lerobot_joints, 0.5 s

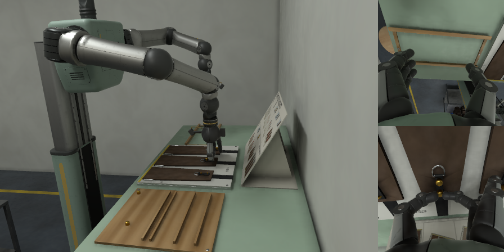R joints 79 9 -107 74 -67 -5 66, 537 -17 23, 1 2 -100, 2 100 2, 7, tips 0 -14 129, 23 94 137, 0 10 130, -23 87 141. L joints 102 68 -116 110 -74 0 -140, 456 391 144, 0 -1 -100, -1 -100 1, 105, tips 0 62 145, 23 -60 147, 0 -61 146, -23 -61 146. Torso joints 858. Base. Camera 718 -1165 505, -22 94 -28, 98 21 -6
{"right_j1.pos": 78.8, "right_j2.pos": 8.8, "right_j3.pos": -106.9, "right_j4.pos": 73.7, "right_j5.pos": -67.5, "right_j6.pos": -5.3, "right_j7.pos": 66.4, "right_grip.pos": 5, "right_thumb_x.pos": 0.0, "right_thumb_y.pos": -14.2, "right_thumb_z.pos": 129.0, "right_index_x.pos": 23.0, "right_index_y.pos": 93.7, "right_index_z.pos": 136.7, "right_middle_x.pos": 0.0, "right_middle_y.pos": 10.1, "right_middle_z.pos": 130.1, "right_ring_x.pos": -23.0, "right_ring_y.pos": 86.9, "right_ring_z.pos": 140.8, "left_j1.pos": 102.2, "left_j2.pos": 67.6, "left_j3.pos": -116.4, "left_j4.pos": 109.6, "left_j5.pos": -73.7, "left_j6.pos": -0.2, "left_j7.pos": -139.7, "left_grip.pos": 84, "left_thumb_x.pos": 0.0, "left_thumb_y.pos": 62.3, "left_thumb_z.pos": 144.9, "left_index_x.pos": 23.0, "left_index_y.pos": -60.5, "left_index_z.pos": 146.6, "left_middle_x.pos": 0.0, "left_middle_y.pos": -60.7, "left_middle_z.pos": 146.4, "left_ring_x.pos": -23.0, "left_ring_y.pos": -60.8, "left_ring_z.pos": 146.1, "t1.pos": 857.7, "forward.pos": 0.0, "left.pos": 0.0, "turn_left.pos": 0.0}

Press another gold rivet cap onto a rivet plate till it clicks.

{"right_j1.pos": 78.3, "right_j2.pos": 8.7, "right_j3.pos": -107.2, "right_j4.pos": 73.2, "right_j5.pos": -67.0, "right_j6.pos": -5.5, "right_j7.pos": 66.0, "right_grip.pos": 0, "right_thumb_x.pos": 0.0, "right_thumb_y.pos": -8.7, "right_thumb_z.pos": 126.5, "right_index_x.pos": 23.0, "right_index_y.pos": 90.7, "right_index_z.pos": 138.7, "right_middle_x.pos": 0.0, "right_middle_y.pos": -0.8, "right_middle_z.pos": 124.0, "right_ring_x.pos": -23.0, "right_ring_y.pos": 83.2, "right_ring_z.pos": 142.8, "left_j1.pos": 102.2, "left_j2.pos": 67.5, "left_j3.pos": -116.4, "left_j4.pos": 109.5, "left_j5.pos": -73.7, "left_j6.pos": -0.2, "left_j7.pos": -139.7, "left_grip.pos": 84, "left_thumb_x.pos": 0.0, "left_thumb_y.pos": 63.0, "left_thumb_z.pos": 144.9, "left_index_x.pos": 23.0, "left_index_y.pos": -60.9, "left_index_z.pos": 146.9, "left_middle_x.pos": 0.0, "left_middle_y.pos": -60.6, "left_middle_z.pos": 146.3, "left_ring_x.pos": -23.0, "left_ring_y.pos": -60.9, "left_ring_z.pos": 146.0, "t1.pos": 857.7, "forward.pos": 0.0, "left.pos": -0.1, "turn_left.pos": 0.0}
